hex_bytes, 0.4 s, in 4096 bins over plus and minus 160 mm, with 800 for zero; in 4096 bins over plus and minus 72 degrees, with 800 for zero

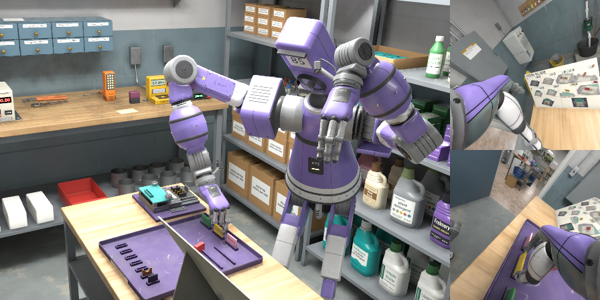R 11 793 1423, 1 100 0, 55 -1 -83, 28, tips 15 17 124, 15 77 126, 6 44 68, -10 40 60. L 248 380 1057, 0 100 0, 39 0 92, 96, tips 15 12 123, 21 -106 124, 4 -106 125, -13 -107 122. Base. Camera 834, 1 35 94, 100 -4 0

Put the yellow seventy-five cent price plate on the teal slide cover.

8017FF76E8008007F9DC28008008008037F37F48008017E180080D7E1800800800800800800000800800800800800800800800800800800800800800800
